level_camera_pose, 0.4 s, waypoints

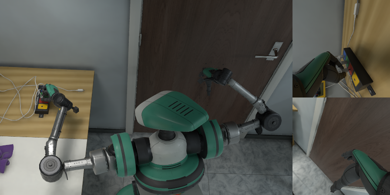R 393 1520 1076, 0 100 -1, -24 1 97, 96, tips 15 -12 123, 21 106 124, 4 106 125, -13 107 122, -28 104 102. L -429 1650 1049, -77 63 5, -4 3 -100, 1, tips 15 -35 125, 16 -58 125, 6 -44 66, -10 -42 58, -22 -41 53. Base. Camera 2500, 5 84 54, 100 -6 0
R598880519500600499476501597096t500500500i500500500m500500500r500500500l500500500 L393913512423563505496503400001t500500500i500500500m500500500r500500500l500500500 B500500500

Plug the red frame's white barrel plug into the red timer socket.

L393913512423563505496503400000t502492497i501508497m500500499r500500499l500500499
